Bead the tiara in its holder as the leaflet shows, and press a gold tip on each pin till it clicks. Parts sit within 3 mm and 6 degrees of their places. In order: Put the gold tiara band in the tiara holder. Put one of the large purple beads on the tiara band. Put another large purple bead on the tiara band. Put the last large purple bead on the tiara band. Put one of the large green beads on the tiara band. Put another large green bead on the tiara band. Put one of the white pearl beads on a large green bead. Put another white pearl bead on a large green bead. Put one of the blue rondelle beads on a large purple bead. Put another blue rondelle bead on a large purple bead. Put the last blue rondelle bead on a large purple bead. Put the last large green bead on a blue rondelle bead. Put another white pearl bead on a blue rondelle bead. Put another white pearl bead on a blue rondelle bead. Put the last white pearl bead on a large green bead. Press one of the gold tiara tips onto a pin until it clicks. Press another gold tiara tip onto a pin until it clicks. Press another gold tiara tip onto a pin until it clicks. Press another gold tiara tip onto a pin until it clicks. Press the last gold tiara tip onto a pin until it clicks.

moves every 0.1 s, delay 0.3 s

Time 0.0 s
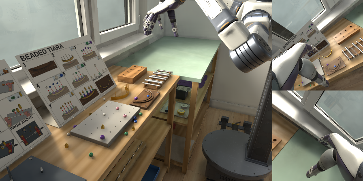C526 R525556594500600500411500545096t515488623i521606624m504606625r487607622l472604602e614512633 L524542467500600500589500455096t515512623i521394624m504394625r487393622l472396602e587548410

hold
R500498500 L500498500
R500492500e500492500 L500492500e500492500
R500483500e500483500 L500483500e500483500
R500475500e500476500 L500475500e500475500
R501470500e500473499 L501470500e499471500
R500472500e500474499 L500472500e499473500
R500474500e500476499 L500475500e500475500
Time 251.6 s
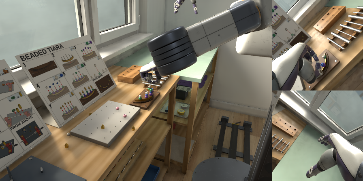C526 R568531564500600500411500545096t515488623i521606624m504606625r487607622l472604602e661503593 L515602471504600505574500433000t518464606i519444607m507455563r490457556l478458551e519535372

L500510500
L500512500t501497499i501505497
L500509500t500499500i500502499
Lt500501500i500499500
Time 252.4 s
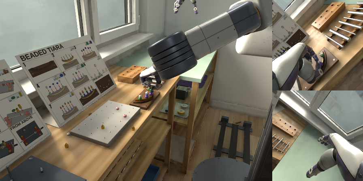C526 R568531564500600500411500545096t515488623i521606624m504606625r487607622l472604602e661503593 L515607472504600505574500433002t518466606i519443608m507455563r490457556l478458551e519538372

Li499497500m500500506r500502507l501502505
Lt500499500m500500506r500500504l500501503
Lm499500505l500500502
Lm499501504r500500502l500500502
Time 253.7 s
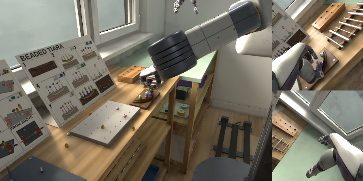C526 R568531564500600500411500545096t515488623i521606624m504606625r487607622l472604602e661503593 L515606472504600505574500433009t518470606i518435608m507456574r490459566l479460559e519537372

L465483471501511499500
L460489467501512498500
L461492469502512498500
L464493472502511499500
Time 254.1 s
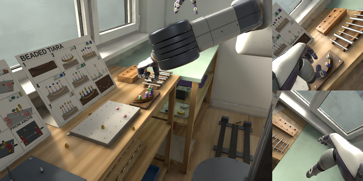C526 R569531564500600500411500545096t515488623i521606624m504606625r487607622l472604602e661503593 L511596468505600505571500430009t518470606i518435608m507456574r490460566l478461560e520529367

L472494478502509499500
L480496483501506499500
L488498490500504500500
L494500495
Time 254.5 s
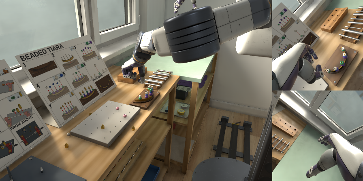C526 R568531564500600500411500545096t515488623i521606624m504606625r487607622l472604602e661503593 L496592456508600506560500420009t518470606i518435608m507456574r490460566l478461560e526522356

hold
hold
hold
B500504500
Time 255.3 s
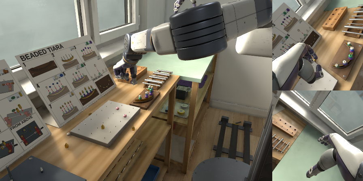C526 R568531564500600500411500545096t515488623i521606624m504606625r487607622l472604602e661503592 L490591451508600505555500416009t518470606i518435608m507456574r490460566l478461560e528521354

L499501496 B499553501
B499544500
B500528500
hold
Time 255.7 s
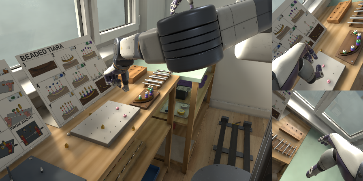C526 R558530543500600500411500545096t515488623i521606624m504606625r487607622l472604602e651503572 L480591430509599506555500416009t518470606i518435608m507456574r490460566l478461560e518521333

hold
hold
hold
hold
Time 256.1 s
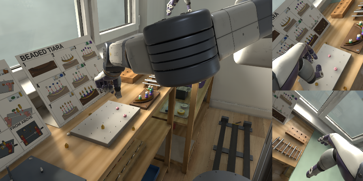C526 R555531536500600500411500545096t515488623i521606624m504606625r487607622l472604602e648503566 L477591424509599506555500416009t518470606i518435608m507456574r490460566l478461560e515521327

hold
hold
hold
L500494501
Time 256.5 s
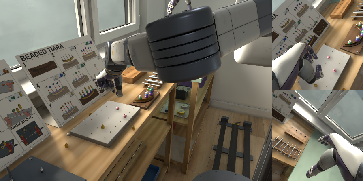C526 R555531537500600500411500545096t515488623i521606624m504606625r487607622l472604602e648503566 L478591425509599506555500416009t518470606i518435608m507456574r490460566l478461560e515521327

L498489499
L489488493500502500500
L479494488500504500500
L467506483500507500500
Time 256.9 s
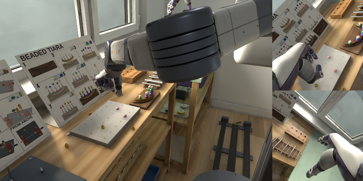C526 R555531537500600500411500545096t515488623i521606624m504606625r487607622l472604602e648503566 L477590425509599506555500416009t518470606i518435608m507456574r490460566l478461560e515520327

L461516480500509500500
L458523477500509500500
L458524477500509500500
L458524477500509501500
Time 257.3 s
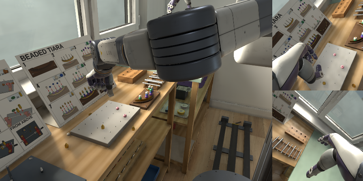C526 R555531537500600500411500545096t515488623i521606624m504606625r487607622l472604602e648503566 L469589420509599505549500413009t518470606i518435608m507456574r490460566l478461560e515520327

L458524477500510501500
L459524477500510501500
L460525478500511501500
L468526482499508501500
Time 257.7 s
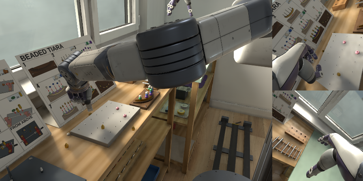C526 R555531537500600500411500545096t515488623i521606624m504606625r487607622l472604602e648503566 L452598411510599504538500408009t518470606i518435608m507456574r490460566l478461560e512524332

L476527487e488516528
L487524492499501500500e493512520
L493518496e497509513
L498510498e499505505
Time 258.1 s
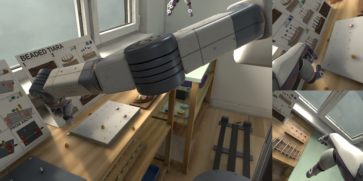C526 R555531537500600500411500545096t515488623i521606624m504606625r487607622l472604602e648503566 L438609403510599503527500404009t518470606i518435608m507456574r490460566l478461560e505534345

hold
hold
hold
L500500500
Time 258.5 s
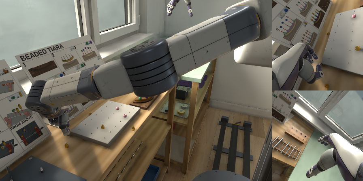C526 R555531537500600500411500545096t515488623i521606624m504606625r487607622l472604602e648503566 L436614402510599503526500404009t518470606i518435608m507456574r490460566l478461560e504537349

L500503500
L499507500
L499510501
L499512501
L500513501
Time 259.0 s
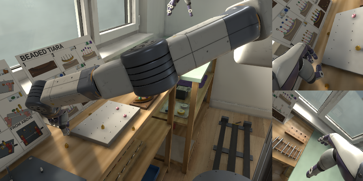C526 R555531537500600500411500545096t515488623i521606624m504606625r487607622l472604602e648503566 L436615402510599502526500404009t518470606i518435608m507456574r490460566l478461560e504537349

L500513499
L500509500
hold
hold
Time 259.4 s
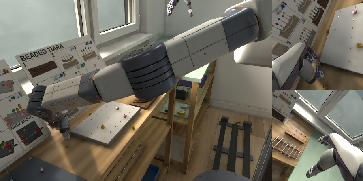C526 R555531537500600500411500545096t515488623i521606624m504606625r487607622l472604602e648503566 L436619402510599503526500404009t518470606i518435608m507456574r490460566l478461560e504540352

Lt500495500i501505500
hold
hold
Li500505500
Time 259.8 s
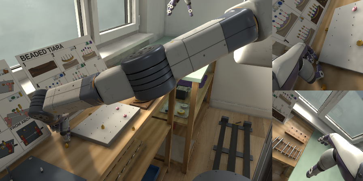C526 R555531537500600500411500545096t515488623i521606624m504606625r487607622l472604602e648503566 L436621402510599503526500404009t518470606i518436607m507456574r490460566l478461560e504541352

hold
Lt500499500i500502500
Lt500501499
Lt500498498i500502498m500500498r500500498l501499498
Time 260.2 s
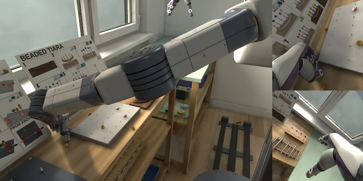C526 R555531537500600500411500545096t515488623i521606624m504606625r487607622l472604602e648503566 L436620402510599503526500404001t518466606i518442608m507456574r490460566l478461560e504541352

Lt501496497i501505497m500500497r500500497
Lm500500497l501499497
Lt501495498i501505498m500500497r500500497l501500497
Lt500495499i501505499m500500497r500500497
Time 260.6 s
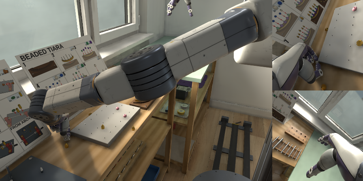C526 R555531537500600500411500545096t515488623i521606624m504606625r487607622l472604602e648503566 L436621402510599502526500404001t518465605i519443607m507456572r490460565l479461558e504541352

Lm500500497r500500497l500500498
Lm500500497r500500497l500500498
Lt501494498i501506498m500500497l500500498
Li501506497m500500497r500499497l500499498
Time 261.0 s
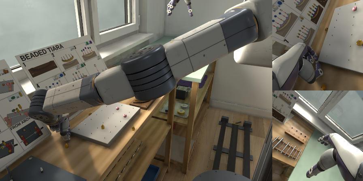C526 R555531537500600500411500545096t515488623i521606624m504606625r487607622l472604602e648503566 L436621402510599503526500404000t518465605i519444607m507456568r490460561l479460555e504541352

L499500500
L498498499m500500497r500499498l500499498
L498496499
L498494500
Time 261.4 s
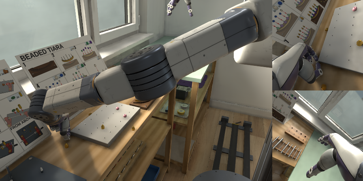C526 R555531537500600500411500545096t515488623i521606624m504606625r487607622l472604602e648503566 L436620402510599503526500404000t518464606i519444608m507456565r490459558l478460553e504541352

L499495500m500499499r500499499l500499499
L500497500
hold
Lr499498499
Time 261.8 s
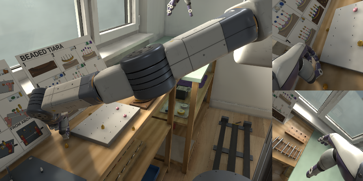C526 R555531537500600500411500545096t515488623i521606624m504606625r487607622l472604602e648503566 L435619402510599502527500404000t518465606i519444608m507456563r490459557l478459551e504540352

hold
L500499501
L500493501
L501486501
L505481504
L512480509
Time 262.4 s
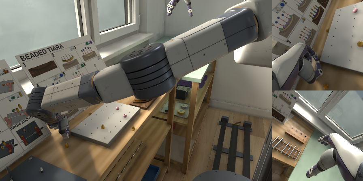C526 R555531537500600500411500545096t515488623i521606624m504606625r487607622l472604602e648503566 L435618402510599502526500404000t518465606i519444608m507455562r489457556l478458551e504539351

L518482514500498500500
L524486518500495500500e507483478
L532489525501493500500
L538489530501492500500
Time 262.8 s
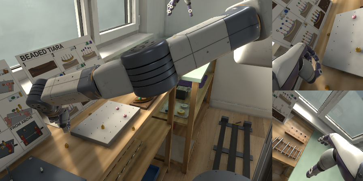C526 R555531537500600500411500545096t515488623i521606624m504606625r487607622l472604602e648503566 L437612404510599502526500404000t518465606i519444608m507455562r489457556l478458551e505536347

L542490533501492500500
L544490535500492500500
L546489536500493499500e500485496
L545489536501493499500e498484499
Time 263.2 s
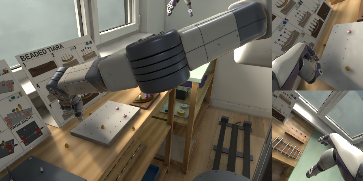C526 R555531537500600500411500545096t515488623i521606624m504606625r487607622l472604602e648503566 L450607414509600504535500406000t518465606i519444608m507455562r489457556l478458551e508529337

L545489536501492499500e497490502
L545490535500492499500e496497505
L544489535500492499500
L544489536500492500500
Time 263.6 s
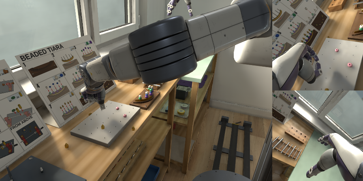C526 R555531537500600500411500545096t515488623i521606624m504606625r487607622l472604602e648503566 L467603427509599505544500410000t518465606i519444608m507455562r489457556l478458551e508523336

L544489536500491500500
L545490536500491500500
L545490535500491500500
L544490534500492500500e487513533
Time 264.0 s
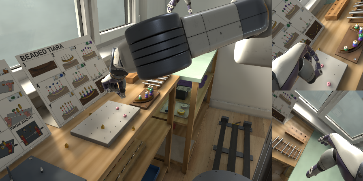C526 R555531537500600500411500545096t515488623i521606624m504606625r487607622l472604602e648503566 L485599441509599505553500415000t518465606i519444608m507455562r489457556l478458551e506526341

L541490532500492500500e487512537
L535493529500492500500e488512537
L529499524500494500500
L523506518500496500500
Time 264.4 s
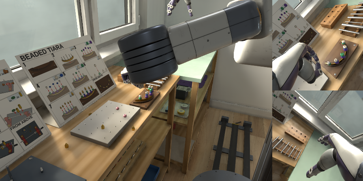C526 R555531537500600500411500545096t515488623i521606624m504606625r487607622l472604602e648503566 L500595453508599506562500421000t518465606i519444608m507455562r489457556l478458551e503530349

L515512511
L508515506
L503511502
hold
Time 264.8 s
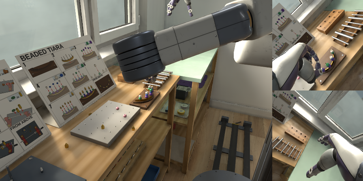C526 R555531537500600500411500545096t515488623i521606624m504606625r487607622l472604602e648503566 L512595463507599507568500427000t518465606i519444608m507455562r489457556l478458551e499537363

L500501500
hold
hold
L499503500
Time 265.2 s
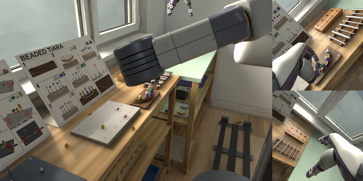C526 R555531537500600500411500545096t515488623i521606624m504606625r487607622l472604602e648503566 L514598464507599507568500427000t518465606i519444608m507455562r489457556l478458551e499539364

L498506500
L499508500
L500507500
L500510500t502495498i501506496
L500512500t501496499i500505497
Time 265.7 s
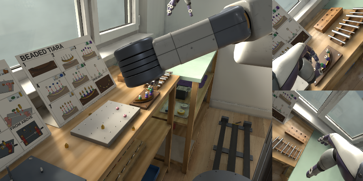C526 R555531537500600500411500545096t515488623i521606624m504606625r487607622l472604602e648503566 L513600464507599507568500427000t518465606i519444608m507455562r489457556l478458551e500539364

L500509500t500499499i500502499
L500504500t499501500i500499500
Lt499503501i500496500
Lt500505501i500495500
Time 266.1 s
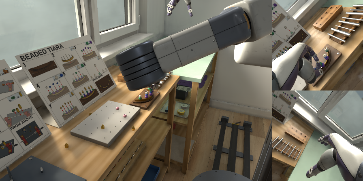C526 R555531537500600500411500545096t515488623i521606624m504606625r487607622l472604602e648503566 L513604464507599507568500427000t518465606i519444608m507455562r489457556l478458551e500541364

Lt500507500i499492500m500501505r500502504l501502503
Lt500503499i499494500m500502507r500501503l500501503
Li499497500m500502508r500502507l501502506
Lm500500506r500500504l500501503
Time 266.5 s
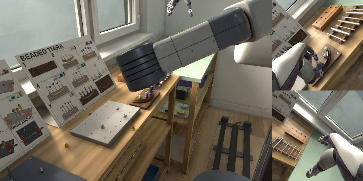C526 R555531537500600500411500545096t515488623i521606624m504606625r487607622l472604602e648503566 L513604464507599507568500427006t518469607i519440608m507455562r489457556l478458551e501542364

Lt500499500m500499505r500500504
Lr500500502l500500502
Lr500500502
Lr500500502
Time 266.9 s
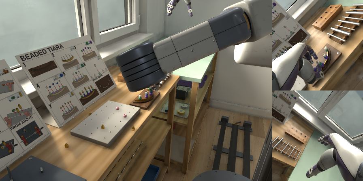C526 R555531537500600500411500545096t515488623i521606624m504606625r487607622l472604602e648503566 L513604464507599507568500427010t518471606i518436608m507457572r490459563l478461556e501542364

Ll501500502
L500496500r500501501
L500490500
L500484500r500501501e496488501
L500482500
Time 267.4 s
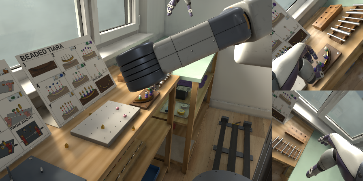C526 R555531537500600500411500545096t515488623i521606624m504606625r487607622l472604602e648503566 L513604464507599507568500427010t518470606i518436608m507456574r490459565l479461559e500542364

L500485500
L500492500
hold
hold
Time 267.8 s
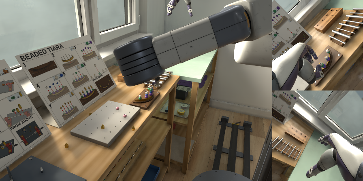C526 R555531537500600500411500545096t515488623i521606624m504606625r487607622l472604602e648503566 L513598464507599507568500427010t518470606i518436608m507456574r490460566l479461560e499538364

hold
Lt500501501i500499502
Lt500507509i498491511
Lt500521517i497475517
Lt500533516i498467513
Lt498532508i500473505
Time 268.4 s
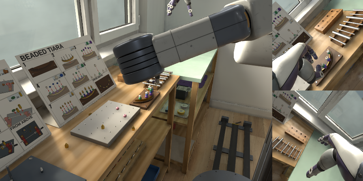C526 R555531537500600500411500545096t515488623i521606624m504606625r487607622l472604602e648503566 L513597464507599507568500427010t518471607i517435609m507456574r490460566l479461560e499537364

Lt498522501
Lt498510499i501493499
Lt499504499i500496499
hold
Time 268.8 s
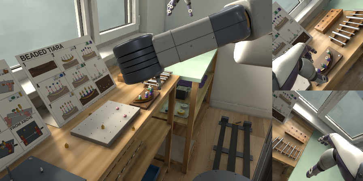C526 R555531537500600500411500545096t515488623i521606624m504606625r487607622l472604602e648503566 L513597464507599507568500427063t517505624i515399625m507456574r490460566l479461560e499537364

hold
L498494498t500489501i500511501
L495488494i500512502
L486487486500499500500t500486501i500513501
L478491477t500488500i500513500
L471497469500498500500t500487500i500512500
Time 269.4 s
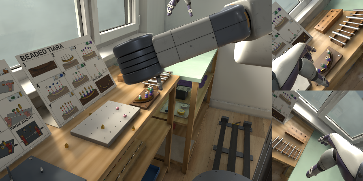C526 R555531537500600500411500545096t515488623i521606624m504606625r487607622l472604602e648503566 L513597464507599507568500427068t515510624i515397624m507456574r490460566l479461560e499537364

L468501466500498500500t500487500i500511500
L468504466500497500500t500488500i500512500e513487464
L468505466t500490500i500512500e514486467
L468505466500498500500t500491500i500512500
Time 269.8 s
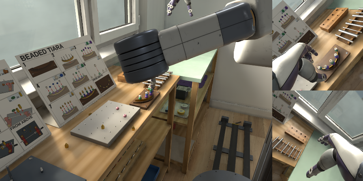C526 R555531537500600500411500545096t515488623i521606624m504606625r487607622l472604602e648503566 L504593454507599507570500428039t515491624i515417625m507456574r490460566l479461560e502532350

L468505465500498500500t500491500
L468505465500497500500t500491500i500505500
L468505466t500499499i500504499
L467505466500498500500t500495498i501509498m500500499r500500498l500500499
